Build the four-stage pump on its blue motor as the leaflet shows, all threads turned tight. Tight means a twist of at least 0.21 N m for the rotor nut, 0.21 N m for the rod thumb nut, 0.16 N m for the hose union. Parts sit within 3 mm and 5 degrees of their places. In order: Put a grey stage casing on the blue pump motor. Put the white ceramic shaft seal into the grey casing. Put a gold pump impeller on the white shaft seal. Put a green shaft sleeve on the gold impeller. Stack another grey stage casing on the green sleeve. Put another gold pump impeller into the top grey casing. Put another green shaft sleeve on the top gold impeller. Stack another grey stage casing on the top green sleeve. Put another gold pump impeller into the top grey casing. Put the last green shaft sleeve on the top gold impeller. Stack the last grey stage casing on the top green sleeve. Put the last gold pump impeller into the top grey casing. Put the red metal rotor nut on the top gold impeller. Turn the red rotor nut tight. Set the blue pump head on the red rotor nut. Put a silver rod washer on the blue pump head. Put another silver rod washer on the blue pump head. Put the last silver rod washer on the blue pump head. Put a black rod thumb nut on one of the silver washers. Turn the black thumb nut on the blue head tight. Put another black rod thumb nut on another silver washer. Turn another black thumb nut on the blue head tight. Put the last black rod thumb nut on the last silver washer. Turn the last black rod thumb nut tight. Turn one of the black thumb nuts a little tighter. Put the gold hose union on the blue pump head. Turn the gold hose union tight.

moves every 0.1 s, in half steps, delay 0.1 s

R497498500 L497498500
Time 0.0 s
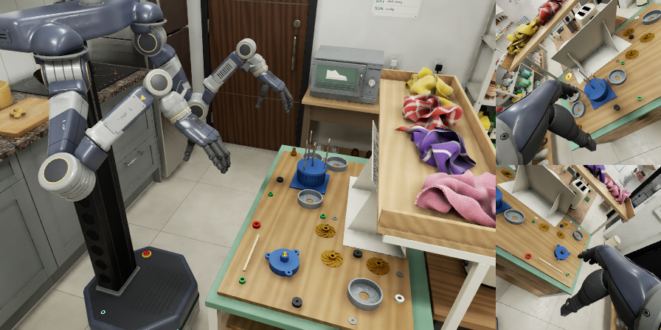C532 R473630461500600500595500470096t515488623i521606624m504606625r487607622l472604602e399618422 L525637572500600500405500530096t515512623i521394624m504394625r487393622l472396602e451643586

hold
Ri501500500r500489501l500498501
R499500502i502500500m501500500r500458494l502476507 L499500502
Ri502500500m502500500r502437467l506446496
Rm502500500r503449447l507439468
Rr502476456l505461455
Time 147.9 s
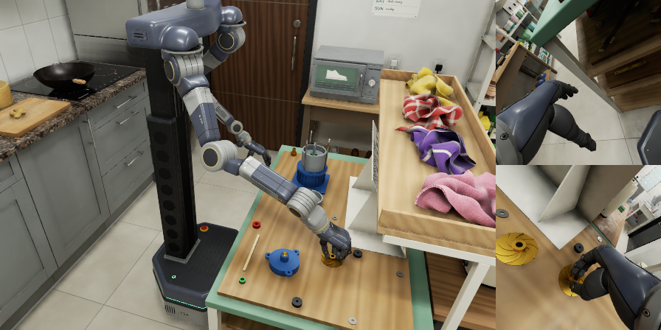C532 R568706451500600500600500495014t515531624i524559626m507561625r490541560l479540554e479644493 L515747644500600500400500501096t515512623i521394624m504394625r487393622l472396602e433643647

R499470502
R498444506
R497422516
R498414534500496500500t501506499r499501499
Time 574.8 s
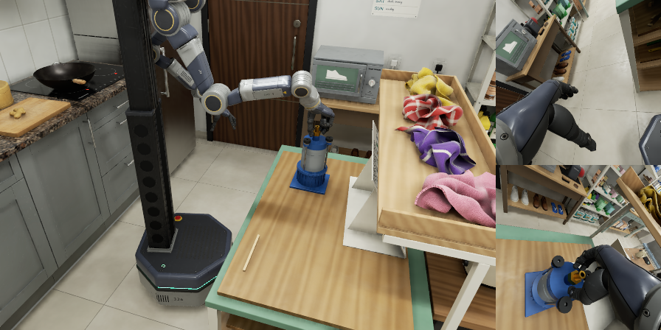C532 R566653555500600500584500555037t515521624i524573626m506573625r490542562l478540557e474621552 L471715685500600500403500474096t515512623i521394624m504394625r487393622l472396602e391611665

R497488500r500500502
R497476500r500500502l501500501
R497454500
R494438501r500499501
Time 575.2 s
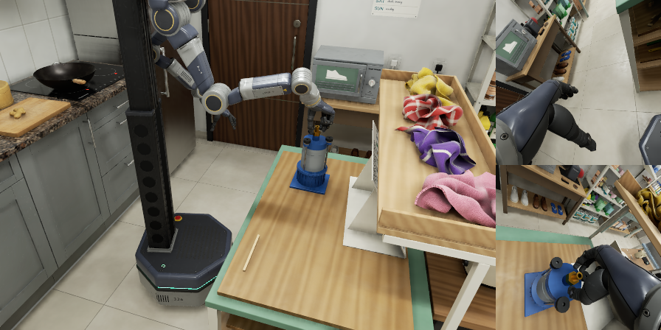C532 R566647555500600500584500555037t515521624i523572626m506573625r490542565l478540558e475621552 L471715685500600500403500474096t515512623i521394624m504394625r487393622l472396602e391611665

R479438501r500499501l500499501
R458450502t500496500i500504500m500504500
R432466501t500488500i500512500m500512500
R412478503l501500501
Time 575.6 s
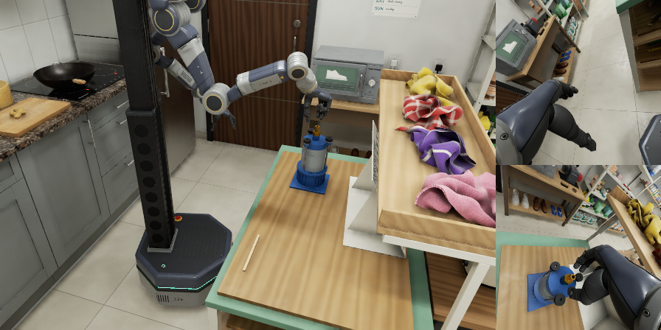C532 R558637555500600500584500555045t515517624i523577626m506577626r490541566l478539559e472622552 L471715685500600500403500474096t515512623i521394624m504394625r487393622l472396602e391611665

R404482504
R405484506
R417486504
R431490503
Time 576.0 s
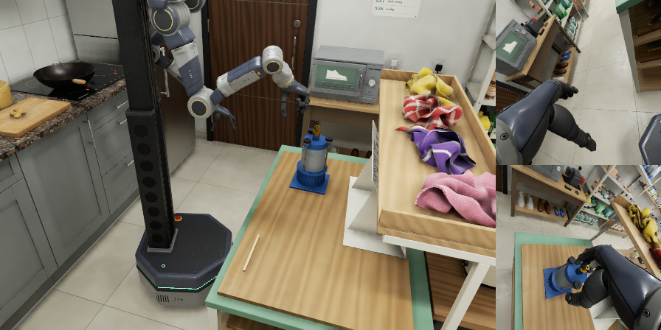C532 R538633556501600500584499555060t515509624i523584626m506584625r490541566l479539560e459628555 L471715685500600500403500474096t515512623i521394624m504394625r487393622l472396602e391611665

R452492502
R473496501
R489498501
hold
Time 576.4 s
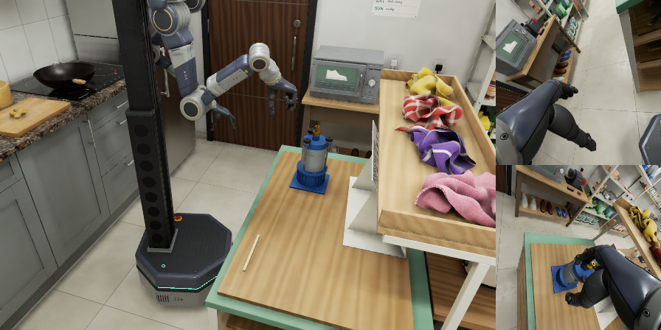C532 R531632557500600500584500555061t515509624i523584626m506584625r490541566l479539560e455629556 L471715685500600500403500474096t515512623i521394624m504394625r487393622l472396602e391611665

hold
hold
hold
hold
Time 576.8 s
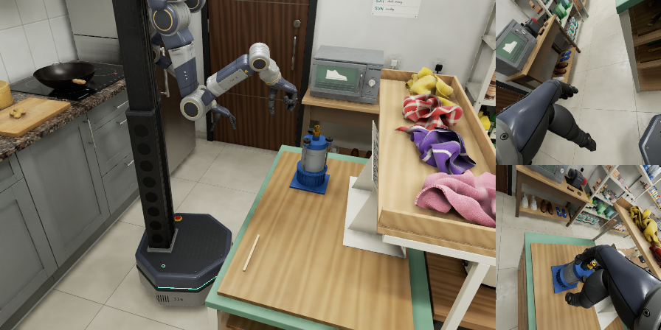C532 R531632557500600500584500555061t515509624i523584626m506584625r490541566l479539560e455629556 L471715685500600500403500474096t515512623i521394624m504394625r487393622l472396602e391611665

hold
hold
hold
hold
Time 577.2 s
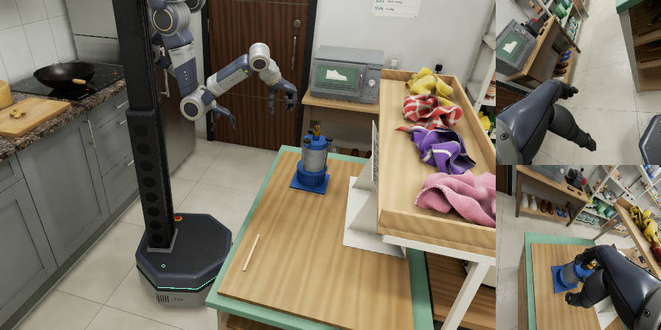C532 R531632557500600500584500555061t515509624i523584626m506584625r490541566l479539560e455629556 L471715685500600500403500474096t515512623i521394624m504394625r487393622l472396602e391611665

hold
hold
hold
hold
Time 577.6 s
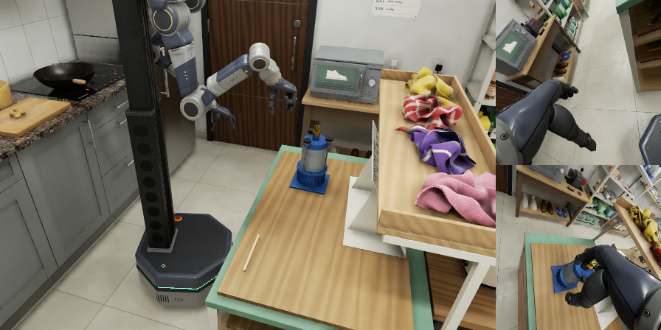C532 R531632557500600500584500555061t515509624i523584626m506584625r490541566l479539560e455629556 L471715685500600500403500474096t515512623i521394624m504394625r487393622l472396602e391611665

done
